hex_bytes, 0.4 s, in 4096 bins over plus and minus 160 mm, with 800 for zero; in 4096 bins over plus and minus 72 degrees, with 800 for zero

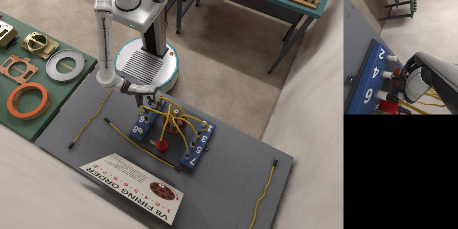R -91 1014 420, 39 65 -65, 86 -1 51, 1, tips 24 51 153, 26 82 156, 9 64 89, -14 61 79, -31 59 72. Base. Camera 1129, -1 93 37, 100 1 0

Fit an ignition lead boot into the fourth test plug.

82F7D07927C768F856FFF800800800800800800800800800800800800800800800800800800
